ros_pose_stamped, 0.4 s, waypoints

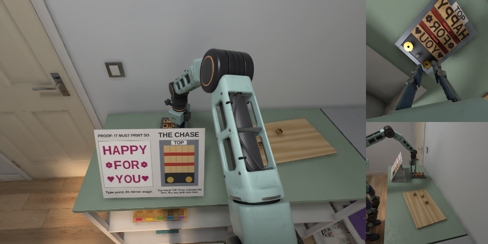R 608 129 868, -1 -1 -100, 85 -53 0, 31. Base. Camera 1 133 1565, 71 -2 -71, -3 -100 0
pose: {position: {x: 0.6077, y: 0.1286, z: 0.8675}, orientation: {x: 0.874, y: 0.485, z: -0.004, w: 0.002}}
gripper: {position: 0.0309}
base: {forward: 0.0000, left: 0.0000, turn_left: 0.000}

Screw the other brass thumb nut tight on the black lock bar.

pose: {position: {x: 0.6096, y: 0.1291, z: 0.8677}, orientation: {x: 0.584, y: 0.811, z: -0.004, w: -0.003}}
base: {forward: 0.0000, left: -0.0004, turn_left: 0.000}
